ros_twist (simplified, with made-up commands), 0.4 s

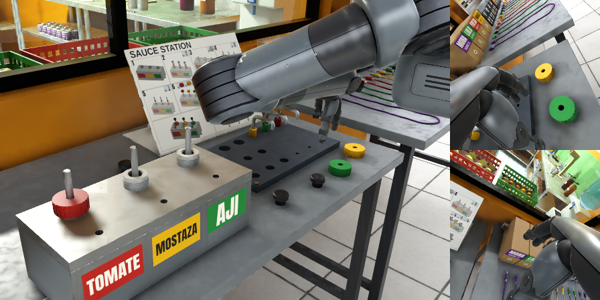R 432 -396 467, -1 0 -100, 90 -43 -1, 96, tips 17 -13 122, 29 106 123, 6 107 125, -18 107 121. L 318 -92 111, 0 1 -100, -20 98 1, 70, tips 17 -3 124, 28 -90 125, 6 -90 124, -13 -41 67. Base. Camera -67 907 543, 51 -74 -43, -82 -58 3

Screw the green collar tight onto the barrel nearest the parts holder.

right_twist: {linear: {x: 0.000, y: 0.000, z: 0.000}, angular: {x: 0.00, y: 0.00, z: 0.00}}
right_gripper: {position: 0.096}
right_thumb: {thumb_x: 0.000, thumb_y: 0.000, thumb_z: 0.000}
right_index: {index_x: 0.000, index_y: 0.000, index_z: 0.000}
right_middle: {middle_x: 0.000, middle_y: 0.000, middle_z: 0.000}
right_ring: {ring_x: 0.000, ring_y: 0.000, ring_z: 0.000}
left_twist: {linear: {x: -0.079, y: -0.076, z: -0.104}, angular: {x: 0.01, y: 0.01, z: 0.04}}
left_gripper: {position: 0.071}
left_thumb: {thumb_x: 0.000, thumb_y: 0.000, thumb_z: 0.000}
left_index: {index_x: 0.000, index_y: 0.000, index_z: 0.000}
left_middle: {middle_x: 0.000, middle_y: 0.000, middle_z: 0.000}
left_ring: {ring_x: 0.000, ring_y: 0.000, ring_z: 0.000}
cmd_vel: {linear: {x: 0.000, y: 0.000}, angular: {z: 0.000}}
